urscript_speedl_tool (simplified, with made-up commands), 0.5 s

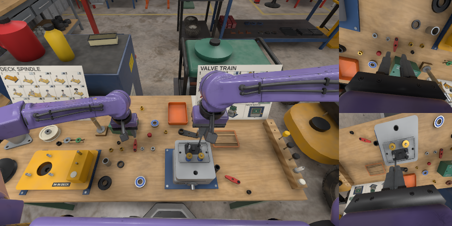R 116 454 252, 0 100 0, -100 0 0, 5. L -174 584 318, 0 100 0, -100 0 -6, 28. Base. Camera 715, 0 80 60, 100 0 0

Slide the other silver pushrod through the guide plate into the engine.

right: speedl(in_tool([-0.001, 0.000, 0.070, 0.00, 0.00, 0.00]), a=5)
right: rq_move(255)
left: speedl(in_tool([0.000, 0.000, 0.000, 0.00, 0.00, 0.00]), a=5)
left: rq_move(179)
set_base([0.000, 0.000, 0.000])
